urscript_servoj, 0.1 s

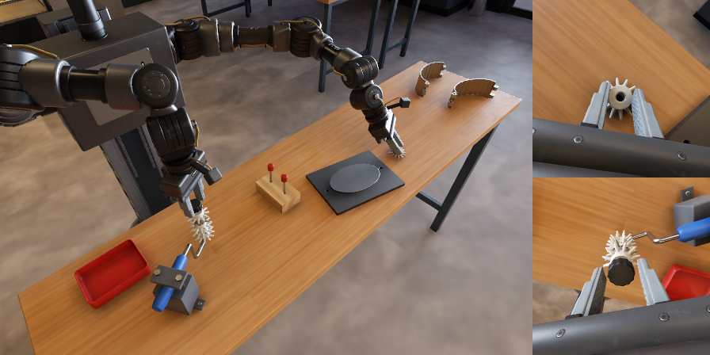R joints 121 -1 -118 76 -70 37 -45, 572 -47 172, 0 0 -100, 50 -86 0, 41. L joints 88 56 -98 65 -50 -20 -56, 693 613 27, 54 31 -78, 49 -87 0, 29. Torso joints 675. Camera 1062 -208 747, -55 42 -72, 64 77 -5
servoj([2.1200, -0.0122, -2.0602, 1.3217, -1.2293, 0.6495, -0.7891]) # right
rq_move(160) # right
servoj([1.5397, 0.9753, -1.7035, 1.1276, -0.8706, -0.3547, -0.9852]) # left
rq_move(189) # left
set_torso([0.675])

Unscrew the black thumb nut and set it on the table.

servoj([2.1111, -0.0109, -2.0434, 1.3158, -1.2492, 0.6387, -0.2669]) # right
servoj([1.5398, 0.9742, -1.7037, 1.1252, -0.8710, -0.3536, -0.9859]) # left
rq_move(212) # left
